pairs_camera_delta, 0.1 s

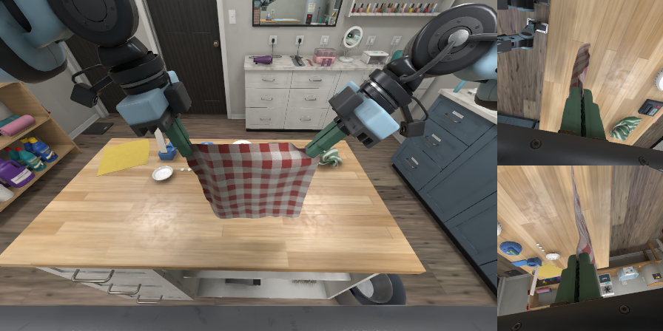R 127 -32 345, -57 58 58, -1 71 -71, 2. L -120 -33 337, 21 69 70, 0 -71 70, 2. Base. Head 0 45. Camera 1395, 0 -71 -71

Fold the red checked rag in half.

R: position x=+0 y=+2 z=+0 grip=-1 | L: position x=+0 y=+1 z=+0 grip=-2 | base forward=+0 left=+0 turn_left=+0.0
